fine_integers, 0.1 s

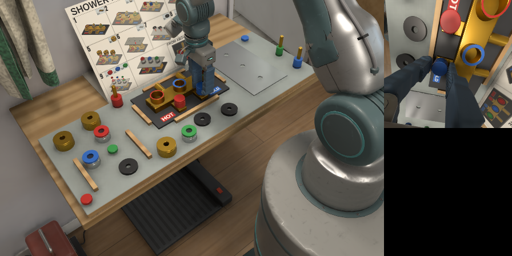R 537 -15 66, -1 -1 -100, 100 0 -1, 35. Camera -152 469 773, 57 -38 -73, -58 -81 -4
53725,-1528,6614,-22223,-22202,134,3544

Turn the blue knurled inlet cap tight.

53537,-558,6588,-15751,-27252,28,3544
